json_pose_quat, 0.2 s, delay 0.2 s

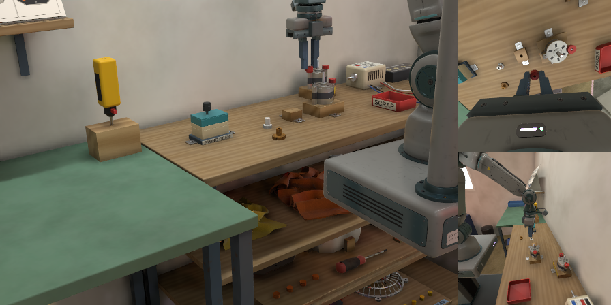R 488 17 950, -1 0 -100, -14 -99 0, 19. Camera -677 889 1252, 83 -44 -35, -48 -87 -4
{"arm": {"position": [0.488, 0.017, 0.950], "rotation": [0.000, -0.998, 0.069, 0.004], "gripper": 0.019}}

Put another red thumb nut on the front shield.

{"arm": {"position": [0.494, 0.005, 0.951], "rotation": [0.000, -1.000, -0.004, 0.001], "gripper": 0.000}}
